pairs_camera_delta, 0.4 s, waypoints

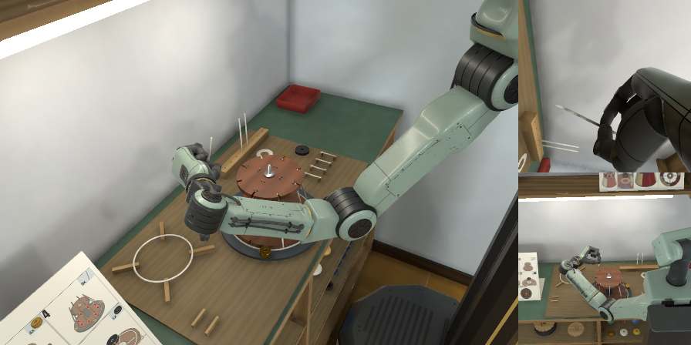R -127 -30 976, 39 -31 87, -87 -42 24, 0, tips 23 47 128, 26 63 130, 8 54 75, -14 52 68. Base. Camera 779, -5 -77 -63

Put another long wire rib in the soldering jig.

position x=+42 y=+35 z=+49 rotation rx=+6.0 ry=+10.4 rz=+6.8 thumb thumb_x=+1 thumb_y=+5 thumb_z=-3 index index_x=+1 index_y=-5 index_z=-2 middle middle_x=+0 middle_y=-1 middle_z=+1 ring ring_x=+0 ring_y=-1 ring_z=+1 | base forward=+0 left=+0 turn_left=+0.0
